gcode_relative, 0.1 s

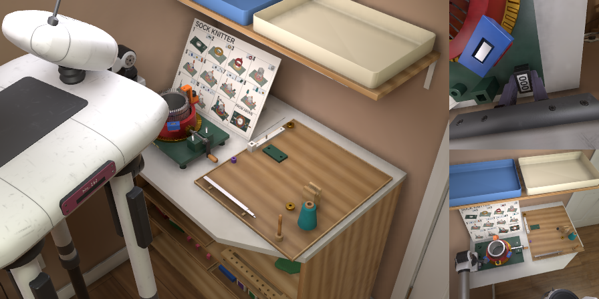R 634 325 58, 1 -1 -100, -97 25 -1, 25. Base. Camera -428 -785 1179, 62 42 -66, 55 -84 -2

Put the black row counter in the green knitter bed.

G91 G1 X0.0 Y0.0 Z-0.4 A0.0 B0.0 C-0.2 S40.9
